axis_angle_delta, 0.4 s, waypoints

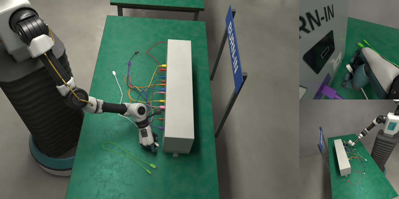R 270 -700 -4, 36 -32 -88, -67 -74 0, 21, tips 17 22 106, 17 72 107, 7 44 74, -10 40 66, -22 39 59. Base. Camera -206 -1154 1344, 38 43 -82, 77 -63 3

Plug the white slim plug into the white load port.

position: -1.7 1.5 0.0; rotation: 0.36 0.60 -0.71 0.2; gripper: 1.2; thumb: 0.0 0.5 0.1; index: 0.1 -1.0 0.0; middle: 0.0 0.0 0.0; ring: 0.0 0.0 0.0; little: 0.0 0.0 0.0
base: 0.0 0.0 0.0
